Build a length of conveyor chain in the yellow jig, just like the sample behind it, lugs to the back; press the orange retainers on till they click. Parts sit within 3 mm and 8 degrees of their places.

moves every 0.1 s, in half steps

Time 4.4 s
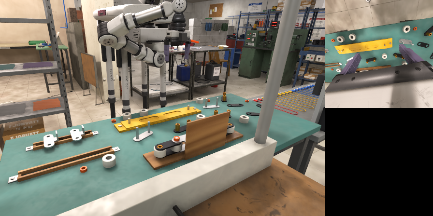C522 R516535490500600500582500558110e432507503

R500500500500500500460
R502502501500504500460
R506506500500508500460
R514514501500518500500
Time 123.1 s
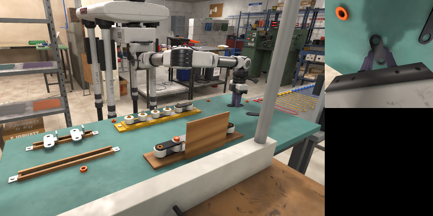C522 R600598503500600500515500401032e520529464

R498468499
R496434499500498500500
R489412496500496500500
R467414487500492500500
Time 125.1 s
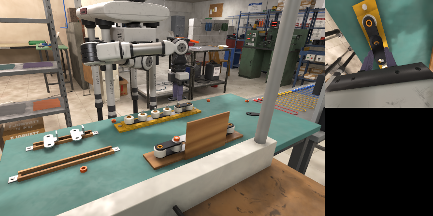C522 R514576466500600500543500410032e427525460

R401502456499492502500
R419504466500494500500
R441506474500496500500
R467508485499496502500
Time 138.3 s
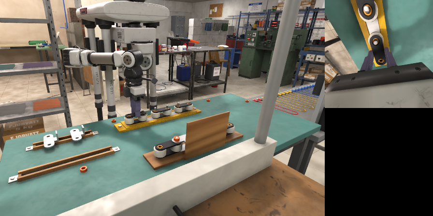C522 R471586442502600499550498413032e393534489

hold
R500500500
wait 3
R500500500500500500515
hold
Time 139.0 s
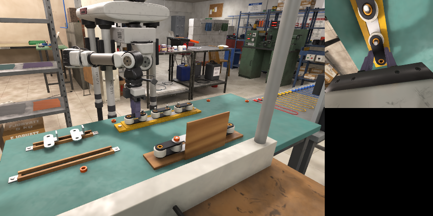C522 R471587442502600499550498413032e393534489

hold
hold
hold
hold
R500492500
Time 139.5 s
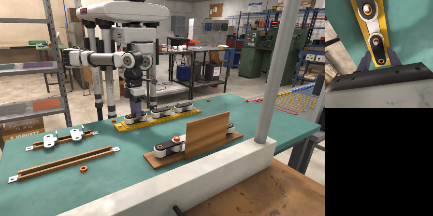C522 R471587442502600499550498413047e393534489

R500478500
R498464499500508500500
R493454495500522500500
R482456491502532501474
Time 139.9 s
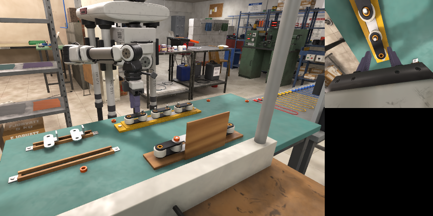C522 R470578441502600499541498409047e393531490

R468466483502536501500
R456478476500538500500
R443490469500538500500
R439498465502538501500
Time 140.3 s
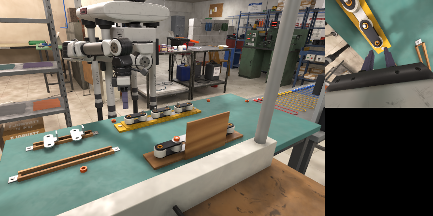C522 R460575436502600499514499401022e392527494

R437502464502538501500
R437502464500538500500
R435500463500536500500
R435500463500536500500
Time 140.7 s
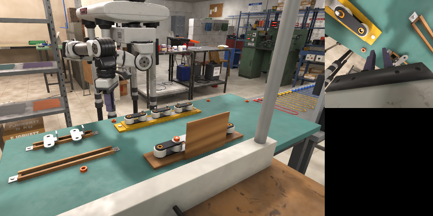C522 R446575428502600500487500401021e390527498

R437500464499538502500
R437500464499538502500
R435500463501538503500
R435502463502538501500
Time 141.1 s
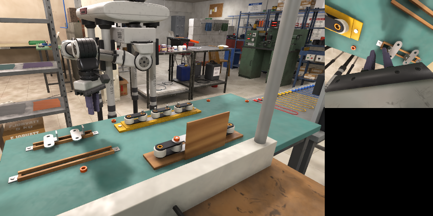C522 R433575420501600500459501409021e389526499

R437502464500538500500
R433500463499538502500
R429502461499538502500
R428504459499538502500
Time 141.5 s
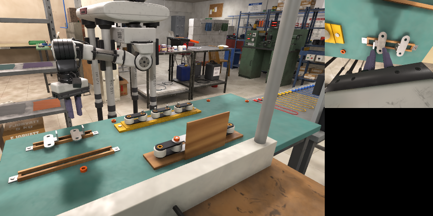C522 R418576412501600500435501424021e390526498

R432508460499536502500
R441514466499536502500
R449518471500536500500
R463516479500530500500
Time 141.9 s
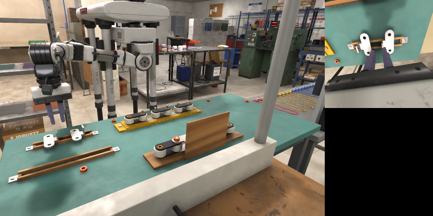C522 R406578405501600501418501443021e391527494

R477514487499520502500
R490508494499510502500
hold
hold
hold
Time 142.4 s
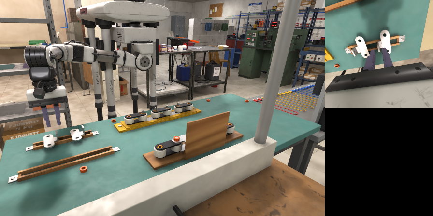C522 R404580404500600501414500449021e392528493

hold
hold
R499514502
R500530504500502500500
R500548504
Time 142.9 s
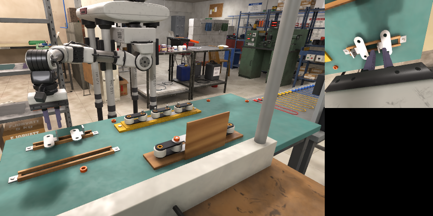C522 R404584405500600501414500449021e391529493

R500558504
R499548502
R499530502
R500514500
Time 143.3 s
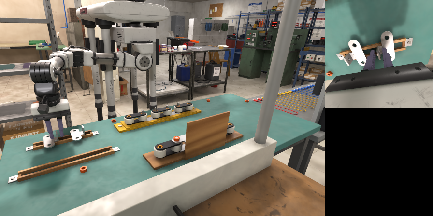C522 R404592405500600501414500450021e390534494

hold
hold
R500498500498500499479
hold
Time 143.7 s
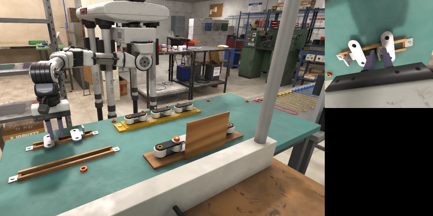C522 R404593405500600500414500450021e390534494

R500500500
hold
hold
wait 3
R500486500
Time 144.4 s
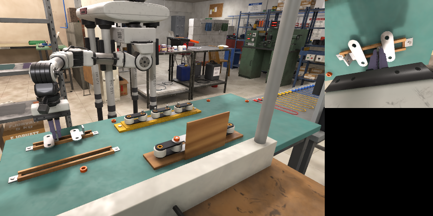C522 R404593405500600500414500450004e390534494

R502468501
R502444501499508502500
R507430503499520502500
R520434508500530500500
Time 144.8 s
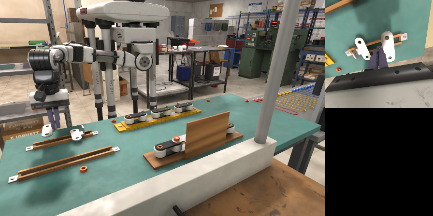C522 R405581406499600499409499458004e391529495

R535450516502534501500
R551468524502538501500
R565480530500538500500
R575490534500538500500e497488512
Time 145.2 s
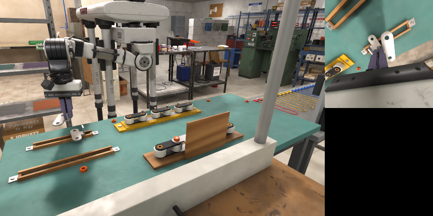C522 R417575411499600500401499484004e391523497

R578496535501540498500e497496507
R580500536501540498500e500490504
R580500536500538500500
R580500536500538500500
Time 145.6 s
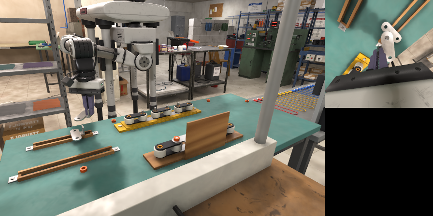C522 R434575418499600500401499513004e391520498

R580500536501538498500
R580500536501540498500
R580500536500540500500
R580500538500538500500
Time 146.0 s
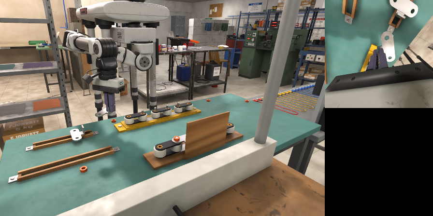C522 R451575426499600500409499541004e393516496

R580500536500538500500
R580498536500540500500e519488475
R580498536500540500500e518508466
R580500538501538498500e520508465
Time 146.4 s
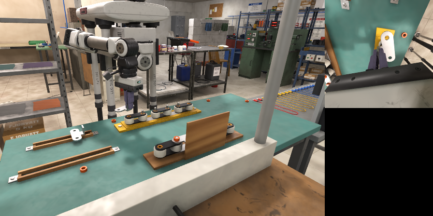C522 R468575434499600500424500565004e397514491

R580500536501538498500e529490466
R584502538500538500500e531496459
R582504537500536500500e534512451
R560506528500528500500e527508464
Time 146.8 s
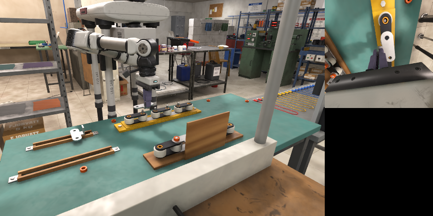C522 R485575442499600500444500583004e404514482

R533504515500520500500e516500481
R514504508501512498500e507498492
R507506503
hold
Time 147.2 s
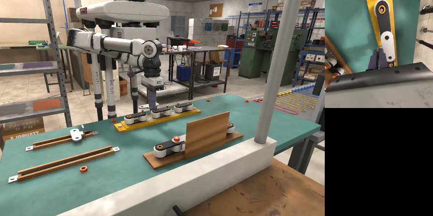C522 R488577443500600500450500586004e406514480

R500502500
hold
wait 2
R499504502501500503500
R499508502500500504500
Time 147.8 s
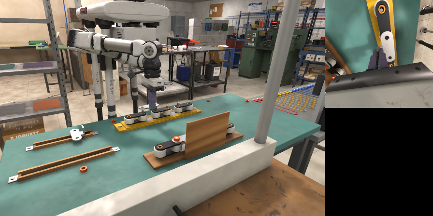C522 R488578443499600500450499586004e406514479

R501512503
R501514503499500502500
R499518502
R500520500
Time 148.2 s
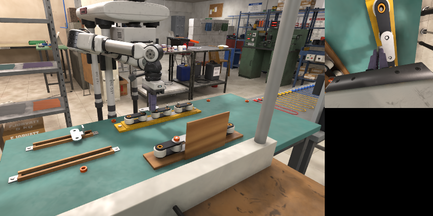C522 R488581444498600500450499586004e407514479

R500520500
R500516500
hold
hold
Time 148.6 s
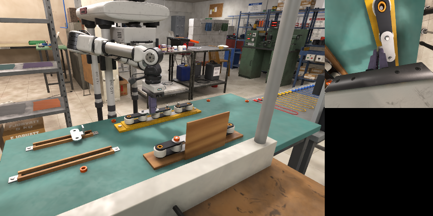C522 R488583444498600500450499586004e407516478

hold
hold
hold
R500500500500500500500
hold
hold
hold
R500500500500500500517
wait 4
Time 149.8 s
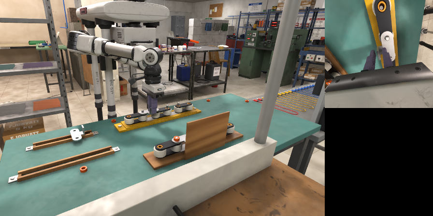C522 R488583444498600500450499586021e407516478

hold
R500496500
R500484500499500502500
R498470499499494502500
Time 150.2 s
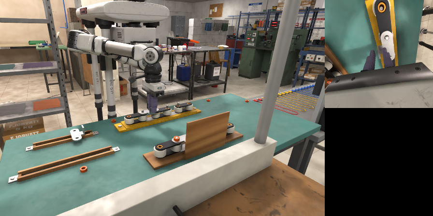C522 R488581444498600500449499586021e407515478

R494458498500482500500
R485456494502470501500
R472462489502464501500
R462476483500462500500
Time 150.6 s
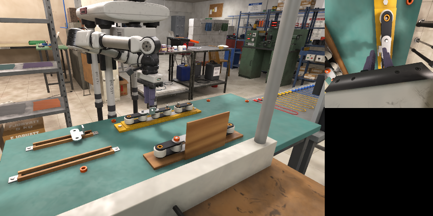C522 R484573442497600500432498573021e405513481

R449490477501462498500
R441498474503462499500
R438502473502462501500
R436502472500462500500
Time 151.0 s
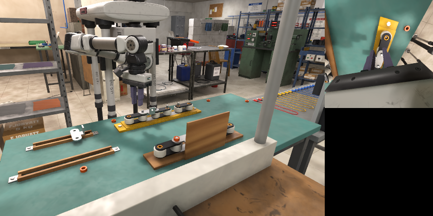C522 R472572436498600500414498551021e399518486

R436502472500462500500
R436502470500460500500
R436504470500460500500
R436504472500462500500
